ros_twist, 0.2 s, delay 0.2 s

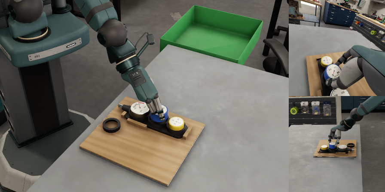R 675 107 66, 13 36 -92, 94 -35 0, 28, tips 15 17 125, 15 75 125, 7 45 66. Camera 1266 -374 726, -63 46 -63, 59 81 0

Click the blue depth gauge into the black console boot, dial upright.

twist: {linear: {x: 0.001, y: 0.001, z: -0.007}, angular: {x: 0.00, y: 0.00, z: 0.00}}
gripper: {position: 0.013}
thumb: {thumb_x: 0.004, thumb_y: 0.020, thumb_z: -0.001}
index: {index_x: -0.002, index_y: -0.018, index_z: -0.001}
middle: {middle_x: 0.000, middle_y: 0.000, middle_z: 0.000}
